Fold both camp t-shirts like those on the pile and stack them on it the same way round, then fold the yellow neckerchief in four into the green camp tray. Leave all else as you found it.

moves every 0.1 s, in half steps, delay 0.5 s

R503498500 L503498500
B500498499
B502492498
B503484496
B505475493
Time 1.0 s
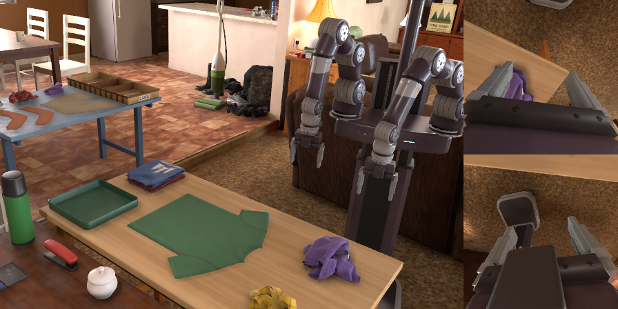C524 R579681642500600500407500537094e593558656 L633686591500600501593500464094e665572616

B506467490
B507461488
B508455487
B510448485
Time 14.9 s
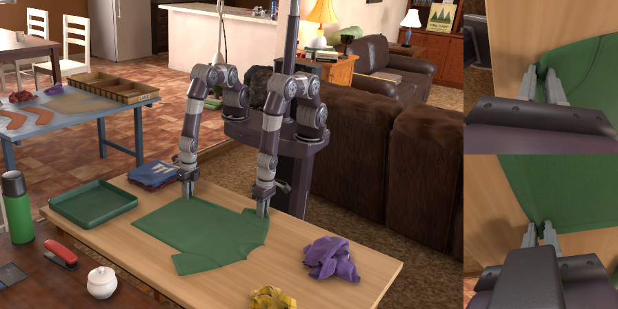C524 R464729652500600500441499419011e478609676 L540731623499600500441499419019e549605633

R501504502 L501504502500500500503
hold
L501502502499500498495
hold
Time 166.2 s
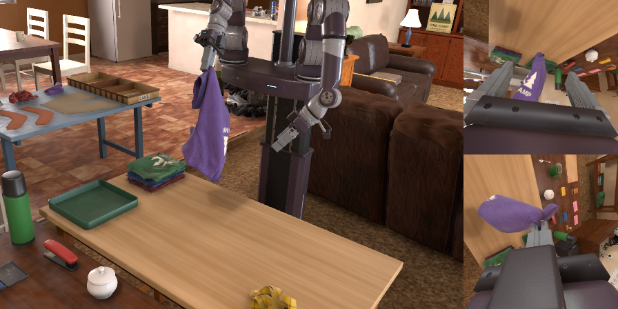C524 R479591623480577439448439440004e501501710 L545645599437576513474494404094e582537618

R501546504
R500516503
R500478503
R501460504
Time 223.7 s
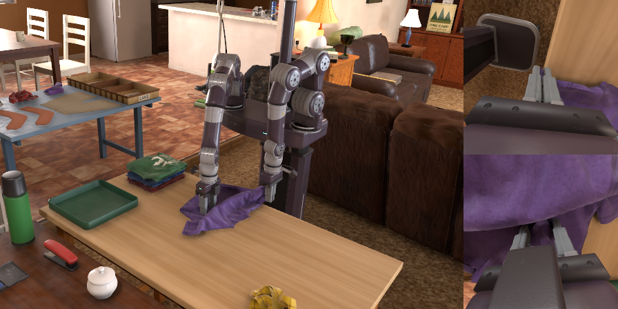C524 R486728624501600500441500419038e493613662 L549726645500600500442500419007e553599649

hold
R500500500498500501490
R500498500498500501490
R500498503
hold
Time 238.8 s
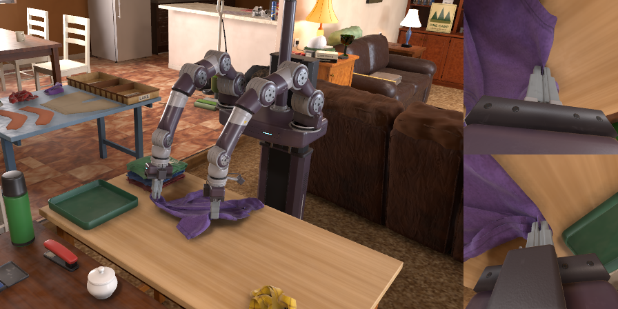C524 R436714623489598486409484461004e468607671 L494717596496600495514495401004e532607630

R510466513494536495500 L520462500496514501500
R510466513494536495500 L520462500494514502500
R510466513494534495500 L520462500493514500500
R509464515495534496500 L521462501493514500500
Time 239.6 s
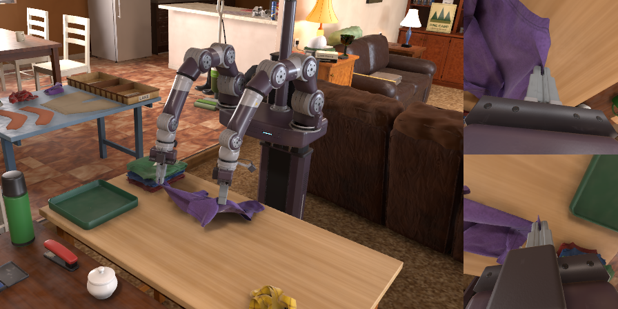C524 R439700628488598481402491515004e472593677 L501702596491599487492486401004e540592634

R511468514492534496500 L517466502496512501500
R511468514492534493500 L517466502496512501500
R509466515492534493500 L517468502494510499500
R508466514491534495500 L515468503494510499500
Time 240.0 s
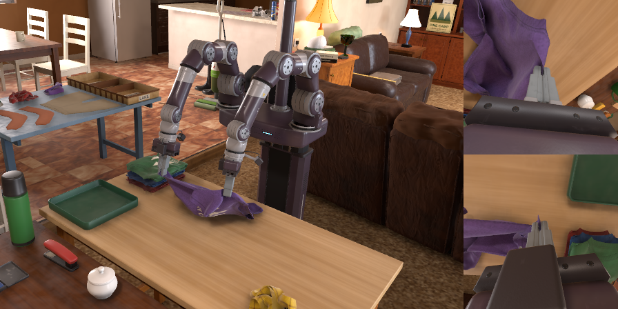C524 R441693631486597480409495540004e475586681 L505694596488598483482481403004e545585638

R509468515491534495500 L515468503493510500500
R511468517492534493500 L515468503493510500500
R508468517492532493500 L516470505494510499500
R509470515490532493500 L516470505494510499500
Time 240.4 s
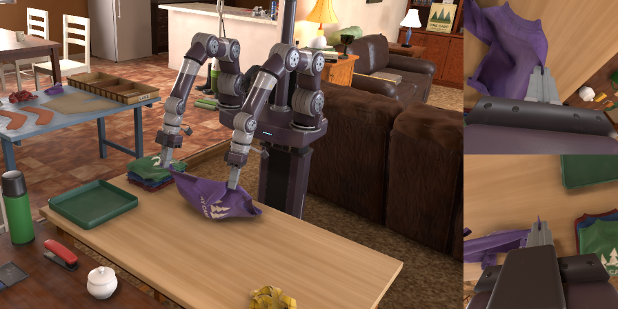C524 R443686634485596478422502563004e478580686 L509687596485597480473477407004e550579641

R509470515490534493500 L515470503494508499500
R509470515492534493500 L515470503494508499500
R509470515492534493500 L514470505494510499500
R509470515491534495500 L514472505494510499500
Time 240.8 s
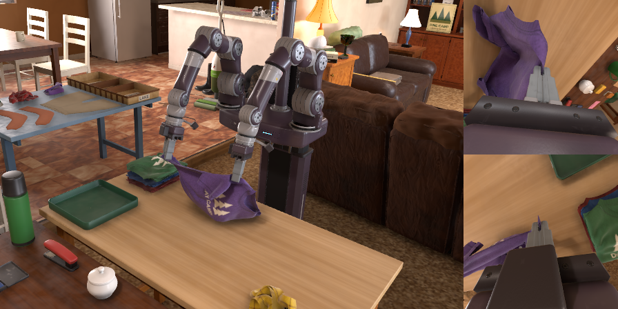C524 R445679637483595475441510580004e481574691 L512680596483596477466472410004e555574645

R509472518490532493500 L512472506494510499500
R509474518490532493500 L512472506494510499500
R509474515490534493500 L511472504494508499500
R511474514491534492500 L512474506496506501500
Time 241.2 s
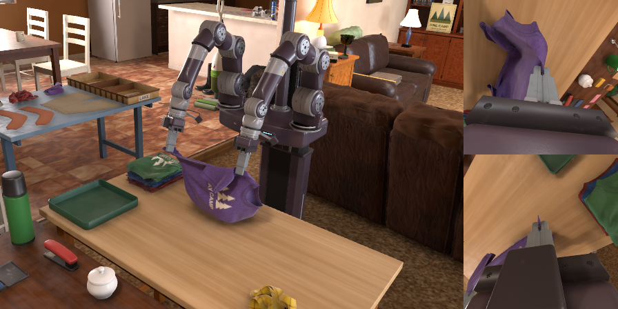C524 R447672640482594473464519591004e485570697 L515674597481595474460468414004e559570649

R509476515491532492500 L510474507496504501500
R509476515490532490500 L510474507496504501500
R509476515488532491500 L509474505496504501500
R509478515488532491500 L509476505496504501500
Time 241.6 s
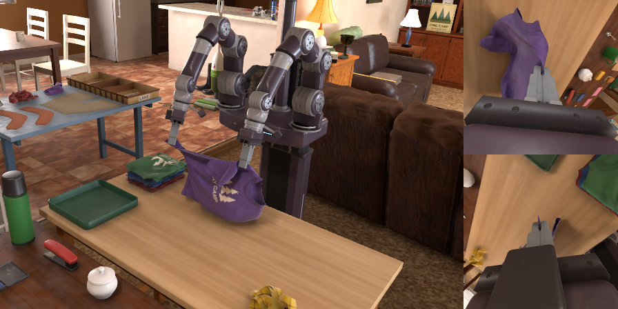C524 R449666644479593470493529595004e489565704 L518667598479593471453465419004e564566654

R509480515490532490500 L509476505496506501500
R509478515490532490500 L509476508496504501500
R511480514488532491500 L509476508494504499500
R510482513490530493500 L508480507
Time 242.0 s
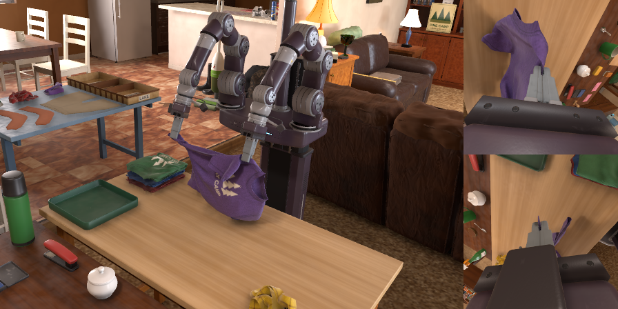C524 R451661646478592469516535592004e492563708 L520662599477592469451462422004e567564657

R505488509494520495500e509500511 L504488505497504500500e490464487
L501494502
L499500498500500500500
hold
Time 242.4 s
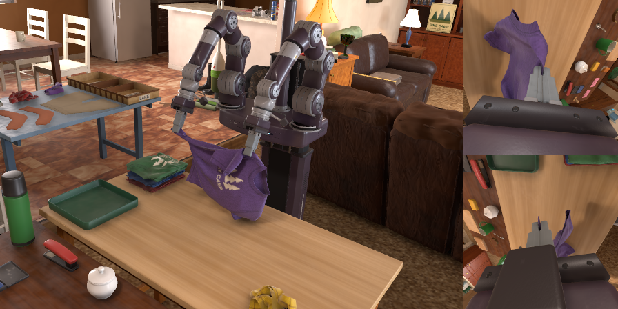C524 R453657650476591466540541582004e495561714 L521657600475591467449459425004e571561661

hold
R502498503 B496500500
B487500500
B475500500
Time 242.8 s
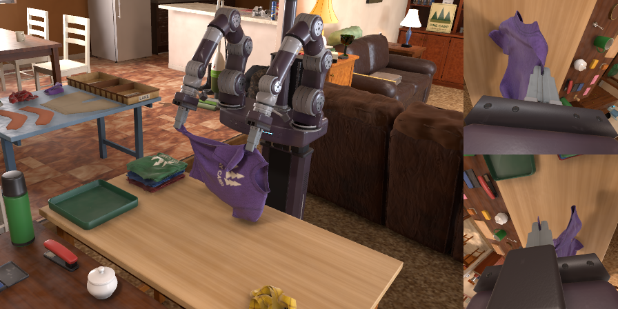C524 R454654651475590465553543573004e497560717 L522654601475590466447457427004e570556661

B463500500
B452500501
B444500501
B440500501
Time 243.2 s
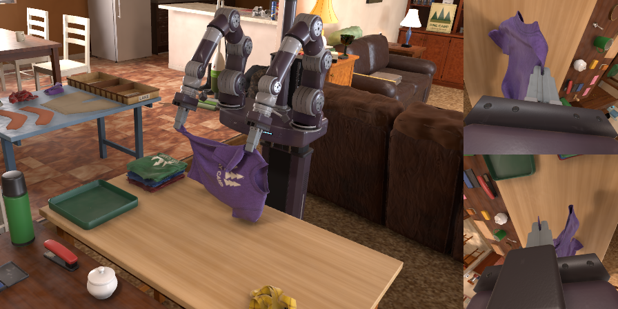C524 R454655651475590465553543573004e498560718 L522654601475591466447458426004e571556661

B438500501
B438500501
B441500500
B448500500
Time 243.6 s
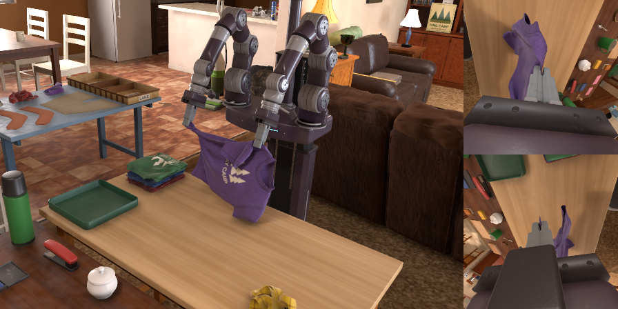C524 R466654666475590465553543573004e511560735 L534654617475591466447458426004e584556679

B456500500
B466500501
B479500501
B492500500
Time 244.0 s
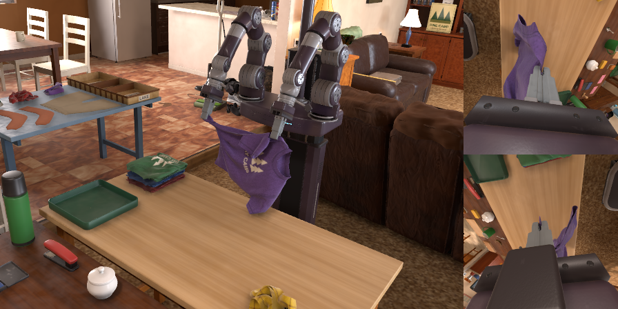C524 R480654685475590465553543573004e523560751 L548654636475591466447458426004e596556695

hold
hold
hold
hold
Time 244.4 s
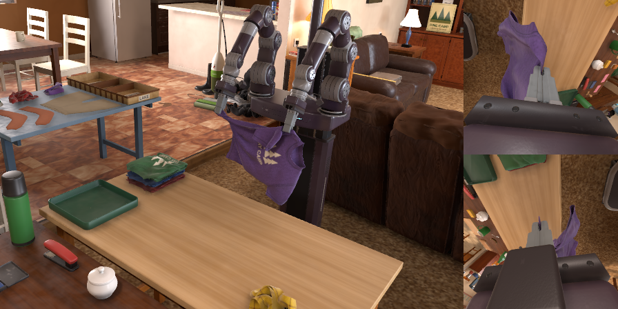C524 R492654702475590465553543573004e534560767 L561654652475590465448457426004e608556711

hold
hold
hold
hold
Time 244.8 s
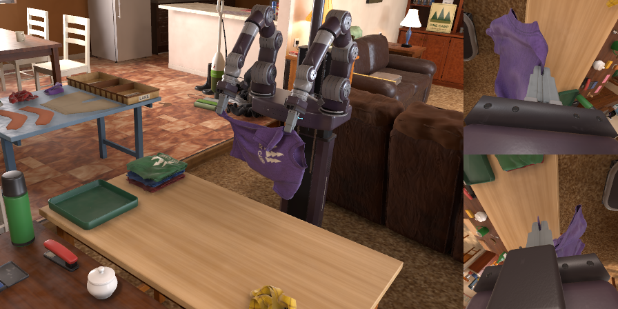C524 R492655702475590465553543573004e536560769 L561655653475591466447458426004e609556713

hold
hold
hold
hold
